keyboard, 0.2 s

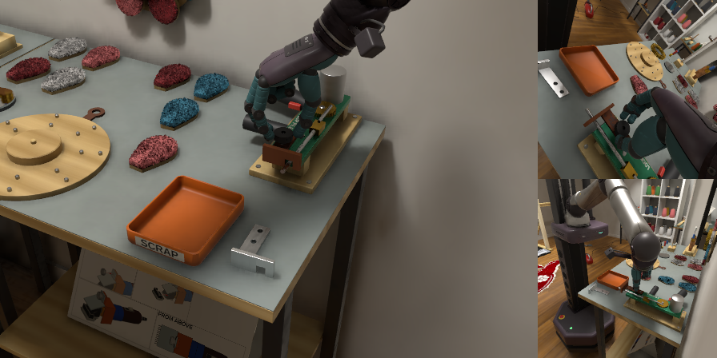R 37 438 702, 0 100 0, -100 0 0, 26, tips 15 26 124, 24 66 125, 6 68 125, -10 43 55, -22 42 51. Base. Camera 519, 2 60 80, 100 -4 0

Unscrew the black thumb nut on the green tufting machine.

> a1 r1 e23 index 0 -1 -1
